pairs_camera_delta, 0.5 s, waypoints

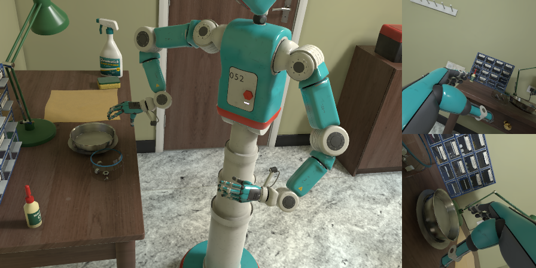R -275 -45 1231, -65 60 47, -73 -31 -61, 63, tips 11 -18 77, 14 68 83, 3 70 83, -8 70 80, -18 68 68. L 75 129 998, -81 -33 48, 53 -7 85, 63, tips 10 8 81, 14 -69 82, 3 -70 83, -8 -70 80, -19 -69 68. Camera 724, 8 -85 -52

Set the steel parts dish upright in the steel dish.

R: position x=+21 y=-40 z=-22 rotation rx=+0.0 ry=-0.1 rz=+0.1 grip=-1 thumb thumb_x=-1 thumb_y=+9 thumb_z=+4 index index_x=+0 index_y=+2 index_z=-1 middle middle_x=+0 middle_y=+0 middle_z=+0 ring ring_x=+0 ring_y=+0 ring_z=+0 little little_x=+0 little_y=+0 little_z=+0 | L: position x=+0 y=+0 z=+0 rotation rx=+0.0 ry=+0.0 rz=+0.0
